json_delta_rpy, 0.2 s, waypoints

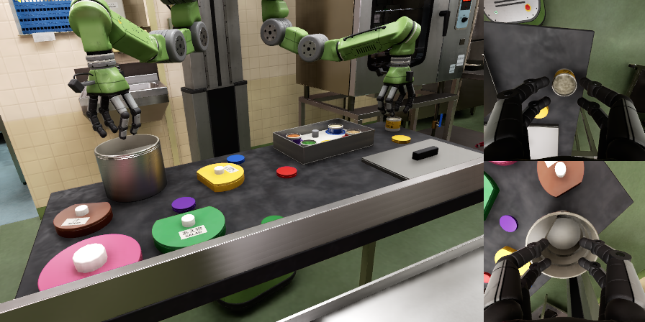R 353 -522 167, 0 0 -100, -85 -53 0, 46, tips 19 -31 147, 18 31 147, -18 31 146, -18 -31 147. L 518 362 73, 0 0 -100, 14 99 0, 46, tips 19 31 146, 18 -31 146, -18 -31 146, -18 31 146. Base. Camera 1144 -656 376, -79 48 -39, 54 84 -7

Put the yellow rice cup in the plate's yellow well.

{"right": {"position": {"x": 0.7, "y": 0.2, "z": -0.3}, "thumb": {"thumb_x": 0.0, "thumb_y": -0.2, "thumb_z": 0.0}, "index": {"index_x": 0.0, "index_y": 0.0, "index_z": -0.1}, "middle": {"middle_x": 0.0, "middle_y": 0.2, "middle_z": 0.1}, "ring": {"ring_x": 0.0, "ring_y": -0.3, "ring_z": -0.5}}, "left": {"position": {"x": 0.2, "y": 0.2, "z": -21.8}, "rotation": {"roll": 0.1, "pitch": -0.1, "yaw": 0.0}, "thumb": {"thumb_x": 0.0, "thumb_y": 0.1, "thumb_z": 0.0}, "index": {"index_x": 0.0, "index_y": -0.2, "index_z": 0.0}, "middle": {"middle_x": 0.0, "middle_y": -0.2, "middle_z": 0.0}, "ring": {"ring_x": 0.0, "ring_y": 0.2, "ring_z": 0.0}}, "base": {"forward": 0.4, "left": -0.4, "turn_left": 0.0}}
